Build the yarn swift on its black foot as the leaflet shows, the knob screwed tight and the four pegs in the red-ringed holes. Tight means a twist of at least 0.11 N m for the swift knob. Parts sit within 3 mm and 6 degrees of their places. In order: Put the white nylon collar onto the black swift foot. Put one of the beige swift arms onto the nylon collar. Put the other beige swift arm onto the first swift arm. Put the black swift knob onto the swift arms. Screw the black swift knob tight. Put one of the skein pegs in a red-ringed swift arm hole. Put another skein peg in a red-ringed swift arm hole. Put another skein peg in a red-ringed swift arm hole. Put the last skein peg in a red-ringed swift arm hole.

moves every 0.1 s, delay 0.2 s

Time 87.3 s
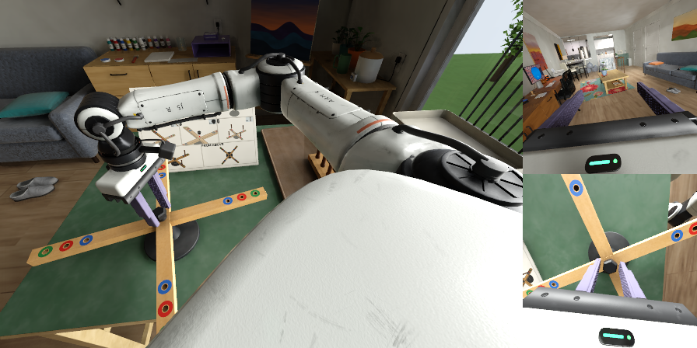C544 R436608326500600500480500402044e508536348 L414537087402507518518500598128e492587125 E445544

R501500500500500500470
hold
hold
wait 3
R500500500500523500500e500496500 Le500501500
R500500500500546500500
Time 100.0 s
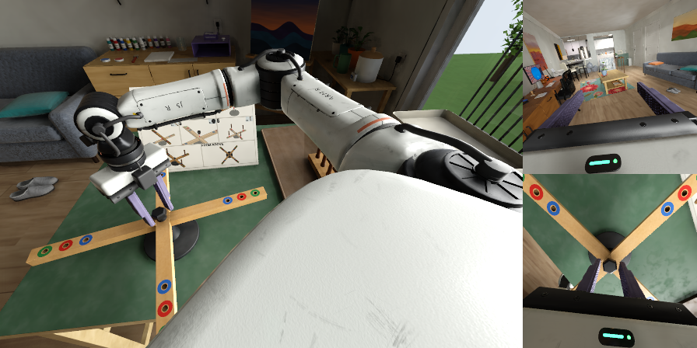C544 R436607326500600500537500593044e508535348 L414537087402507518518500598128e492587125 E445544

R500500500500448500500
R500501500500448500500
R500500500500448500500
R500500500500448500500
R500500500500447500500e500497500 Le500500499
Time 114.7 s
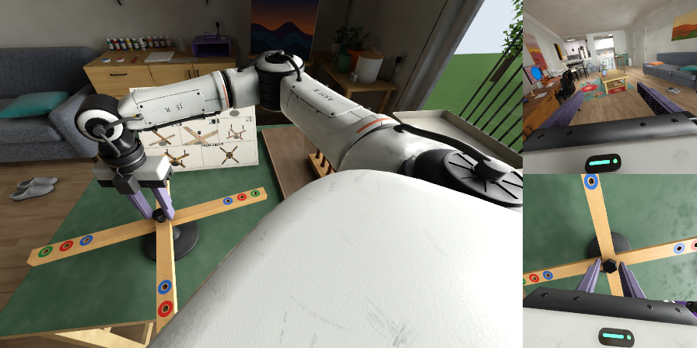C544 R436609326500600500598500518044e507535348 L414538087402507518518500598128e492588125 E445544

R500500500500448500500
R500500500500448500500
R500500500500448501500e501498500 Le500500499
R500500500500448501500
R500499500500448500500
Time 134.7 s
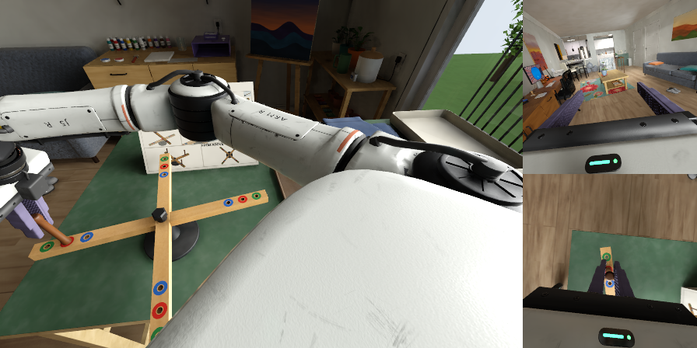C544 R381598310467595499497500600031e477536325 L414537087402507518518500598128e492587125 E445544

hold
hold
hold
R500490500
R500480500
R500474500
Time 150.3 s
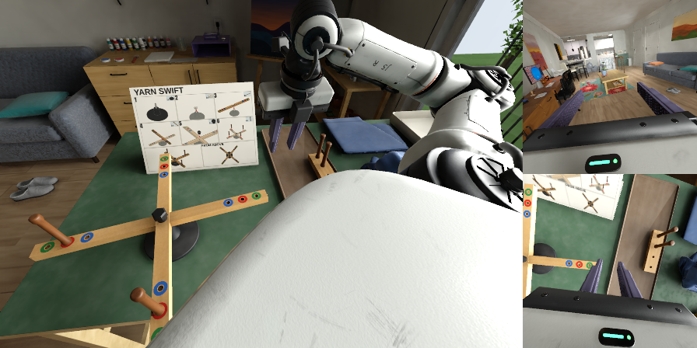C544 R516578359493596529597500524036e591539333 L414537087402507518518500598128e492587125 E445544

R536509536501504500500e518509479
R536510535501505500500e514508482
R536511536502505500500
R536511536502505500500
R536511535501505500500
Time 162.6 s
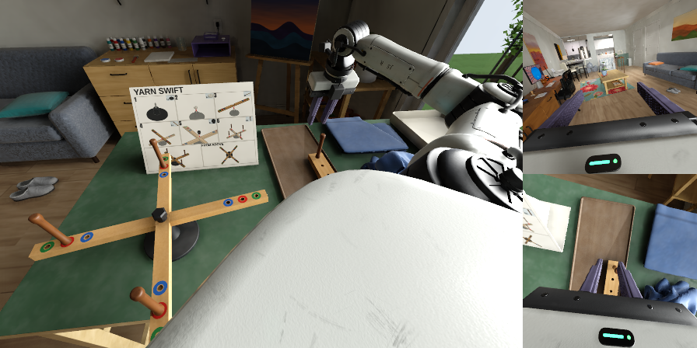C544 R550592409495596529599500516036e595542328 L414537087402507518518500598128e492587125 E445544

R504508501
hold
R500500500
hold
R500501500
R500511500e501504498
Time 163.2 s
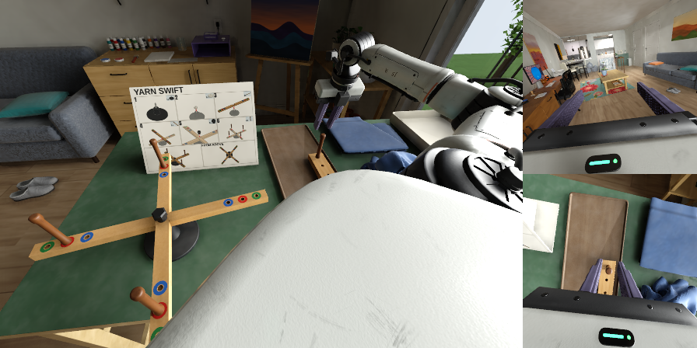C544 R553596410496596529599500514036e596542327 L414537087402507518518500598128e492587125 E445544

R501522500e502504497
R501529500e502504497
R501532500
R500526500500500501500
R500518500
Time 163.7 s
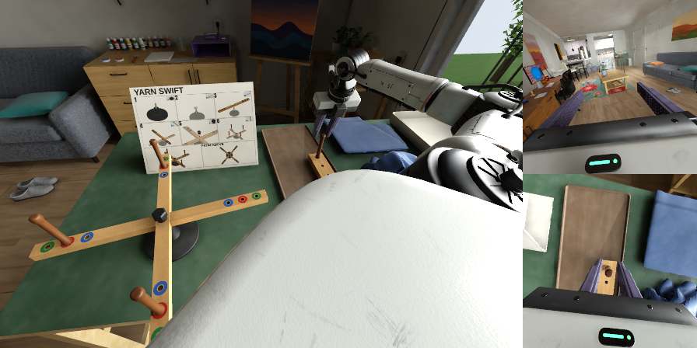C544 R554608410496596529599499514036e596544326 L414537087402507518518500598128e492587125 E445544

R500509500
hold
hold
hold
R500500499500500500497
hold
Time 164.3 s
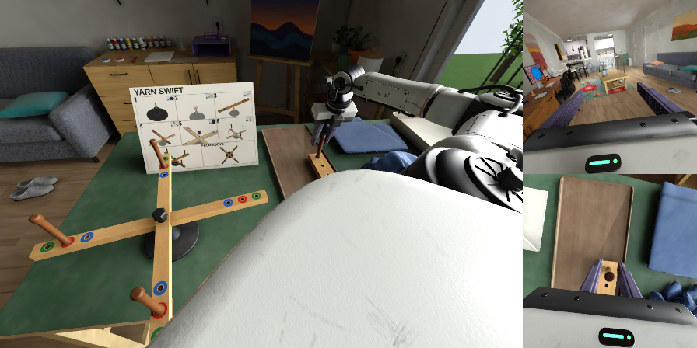C544 R554613410495596529599500514036e596544326 L414537087402507518518500598128e492587125 E445544

hold
R500500500500500500497
hold
R500500500500500500497
hold
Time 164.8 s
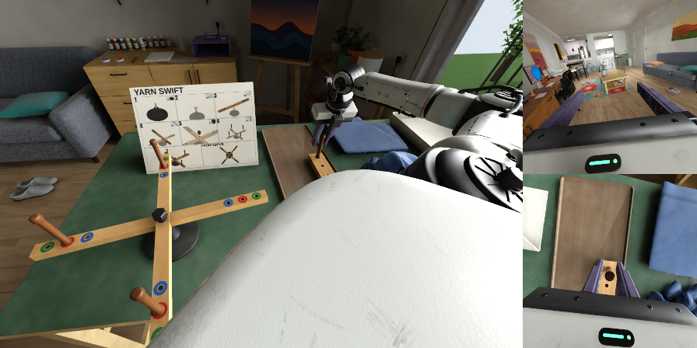C544 R554613410495596529599500514031e596544326 L414537087402507518518500598128e492587125 E445544

R501500500500500500497
hold
R500500501500500500497
hold
R500500500500500500497
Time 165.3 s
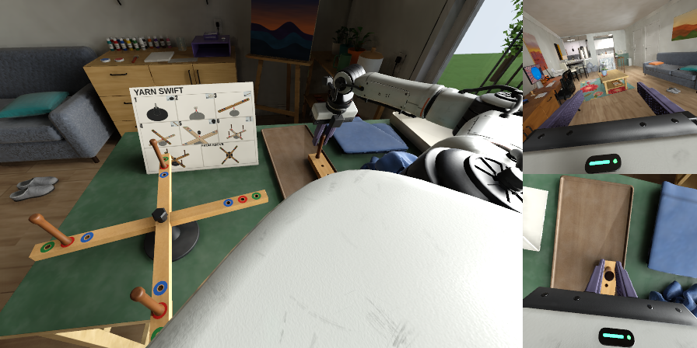C544 R554613410495596529599500514022e596544326 L414537087402507518518500598128e492587125 E445544

hold
R500500500500500500497
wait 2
R500498500
R500490500
R498481498500499500500
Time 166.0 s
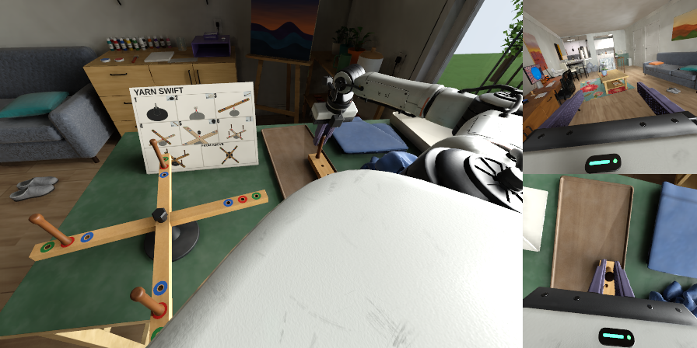C544 R554613410495596529599500514018e596544326 L414537087402507518518500598128e492587125 E445544

R491475492500493500500
R483474485500487500500
R475479477500484500500e503503496
R469485472500482500500e502504497
R467489470500481500500e501503498
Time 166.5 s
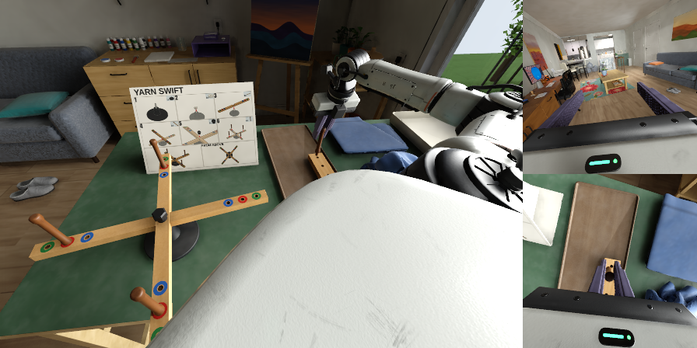C544 R548601405492595528596500528018e598544325 L414537087402507518518500598128e492587125 E445544

R466492468499481500500e500500500
R466493468499482500500e499501501
R466492468499482500500
R466492468499481500500
R467493468499481500500
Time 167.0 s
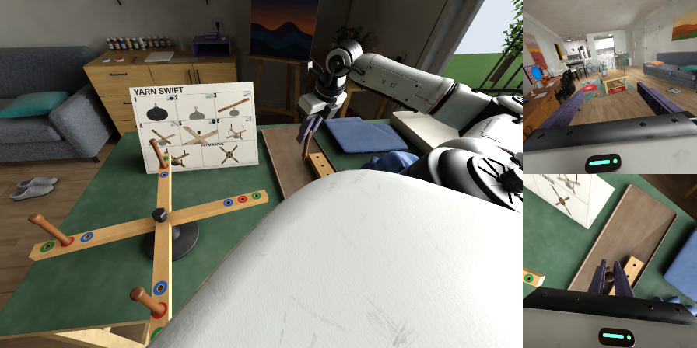C544 R530596388483595524580500560018e598545324 L414537087402507518518500598128e492587125 E445544

R467492468500481501500
R466492468500481501500e491499510
R467492468499482500500
R467492468499482500500
R467492468499481500500
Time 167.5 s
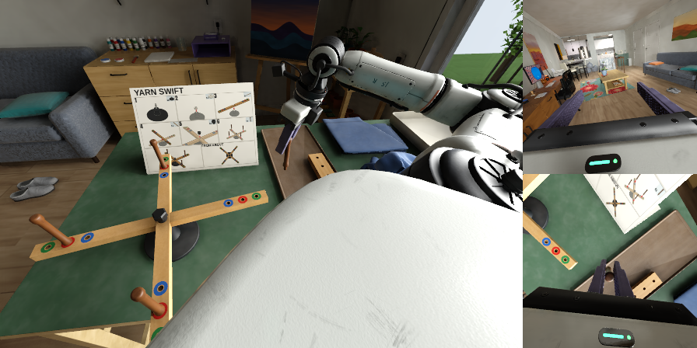C544 R511591370475596516554500584018e593543330 L414537087402507518518500598128e492587125 E445544

R467492468499481501500
R467493468500481501500
R467494468500482500500
R469498469499483500500
R472503472499484500500
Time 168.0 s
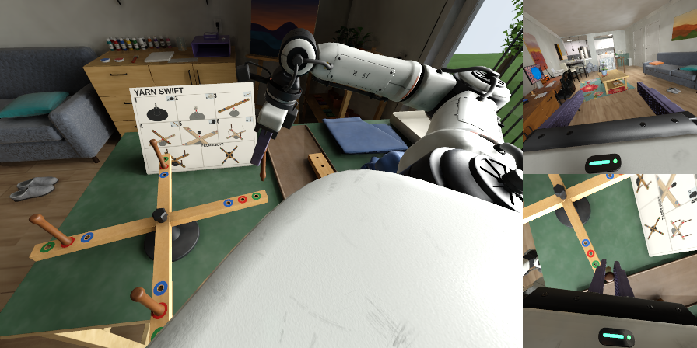C544 R492587352471596506520499598018e583537339 L414537087402507518518500598128e492587125 E445544

R481508481500487501500
R491511490500491501500
R497508496
hold
hold
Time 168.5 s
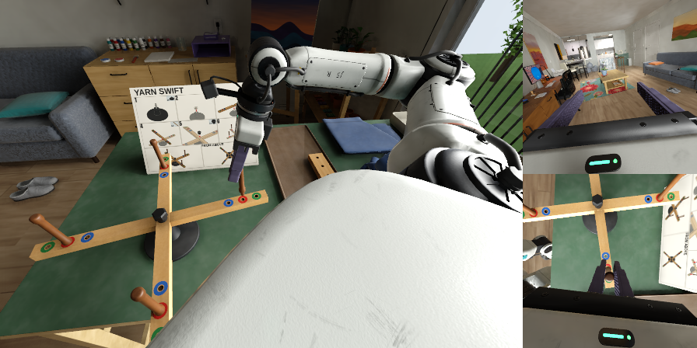C544 R481591341471596499496500600018e576535344 L414537087402507518518500598128e492587125 E445544

hold
hold
R500505500
R501510500
R501512500
R500510500
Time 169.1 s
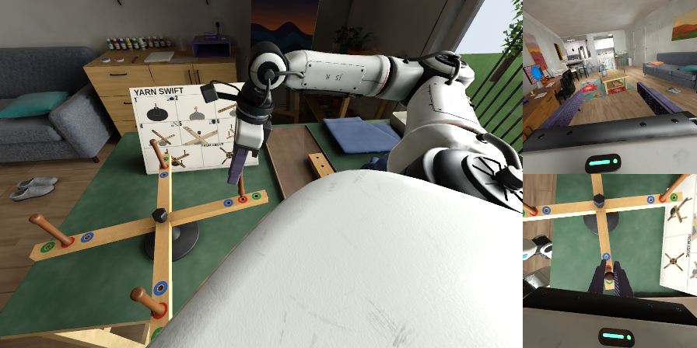C544 R481592341471596499497500600018e576535344 L414537087402507518518500598128e492587125 E445544

R500509500
R500508500
R500505500
hold
hold
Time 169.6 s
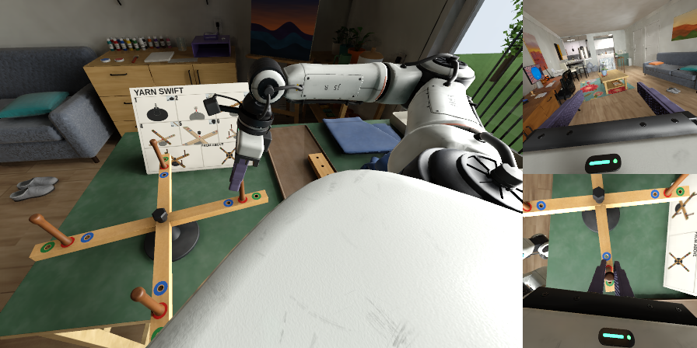C544 R481597341471596499497500600018e576536343 L414537087402507518518500598128e492587125 E445544

hold
R500501500
R500501500500500500518
R500501500
hold
hold
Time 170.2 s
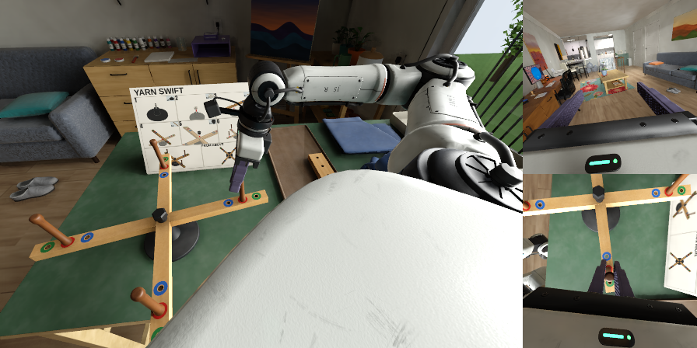C544 R482598341471596499497500600018e576536343 L414537087402507518518500598128e492587125 E445544

hold
hold
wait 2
R500490500
R500480500
R500475500
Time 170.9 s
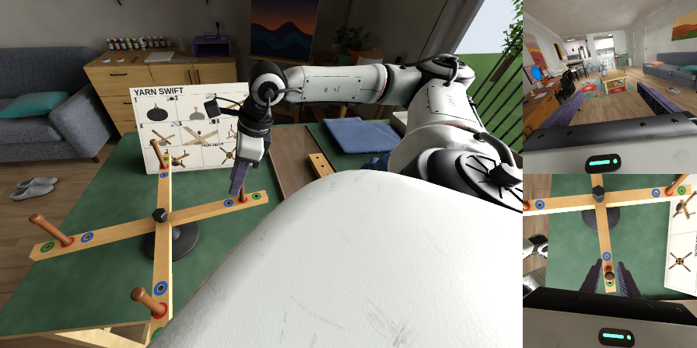C544 R482596341471596499497500600036e576536343 L414537087402507518518500598128e492587125 E445544

R500473500500500500540
R499472498500503500540
R497472495500507500540
R491474487500511501540
R485477478500515501537e479486509
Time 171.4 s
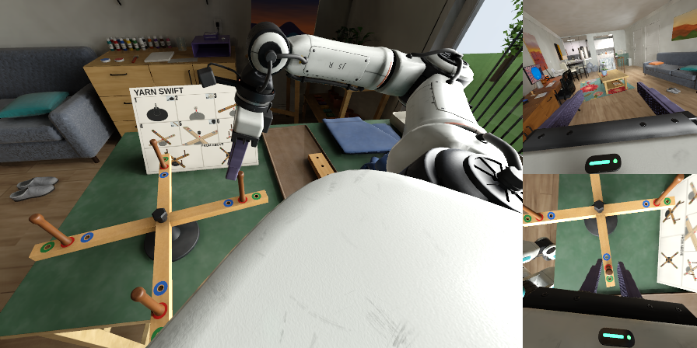C544 R481581340470595501502500600053e574534345 L414537087402507518518500598128e492587125 E445544

R483481473500517501500e473481510
R482483472501518502500e470478509
R482486472500518502500
R483488474500516502500
R486490479500513501500
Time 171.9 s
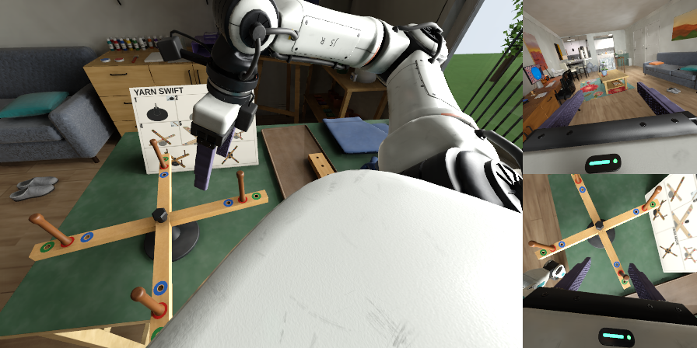C544 R472570326469594512533499594090e559523350 L414537087402507518518500598128e492587125 E445544

R490493485499509501500
R495496492499505501500
hold
hold
hold
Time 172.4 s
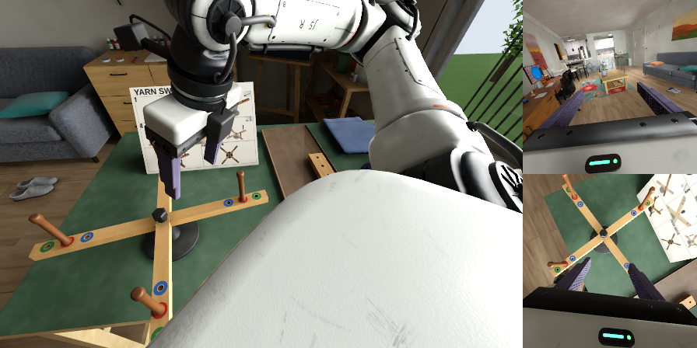C544 R467567319470594516547500588090e548517351 L414537087402507518518500598128e492587125 E445544

hold
hold
hold
hold
hold
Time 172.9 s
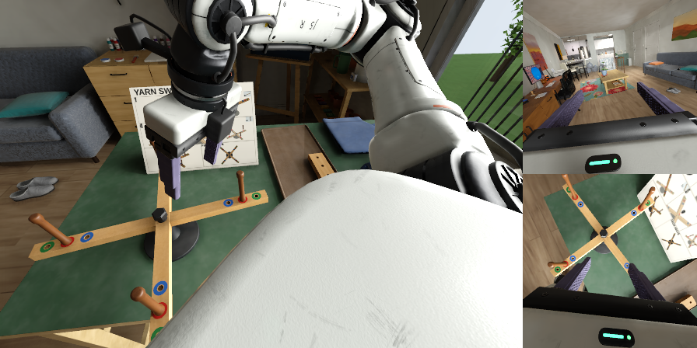C544 R467567319470594516547500588090e548517351 L414537087402507518518500598128e492587125 E445544

hold
hold
hold
hold
hold
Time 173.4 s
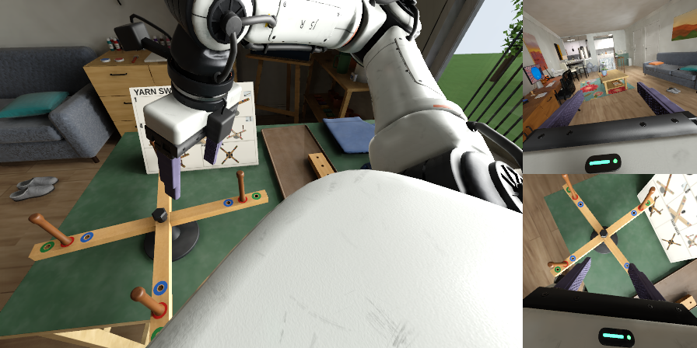C544 R467567319470594516547500588090e548517351 L414537087402507518518500598128e492587125 E445544

done
